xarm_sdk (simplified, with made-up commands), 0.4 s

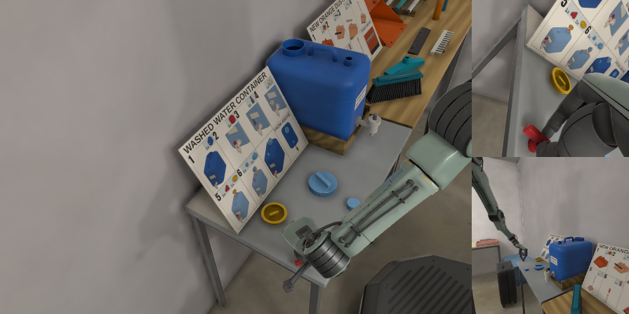R 319 398 37, -5 -25 -97, 97 -24 1, 0, tips 19 40 149, 22 66 150, 8 52 89, -13 48 79. Camera -21 787 935, 59 -38 -71, -62 -77 -10
arm.set_servo_cartesian([319.0, 398.0, 36.8, 179.5, 14.8, 76.1])
arm.set_gripper_position(0)
arm.move_thumb(19.4, 40.4, 148.6)
arm.move_index(22.1, 66.2, 150.4)
arm.move_middle(8.1, 52.3, 89.2)
arm.move_ring(-13.4, 48.5, 78.9)

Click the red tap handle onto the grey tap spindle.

arm.set_servo_cartesian([320.1, 397.1, 52.9, 179.7, 14.7, 76.4])
arm.move_thumb(21.4, 53.4, 145.2)
arm.move_index(24.4, 53.6, 146.0)
arm.move_middle(8.1, 52.3, 82.1)
arm.move_ring(-13.4, 48.5, 73.2)
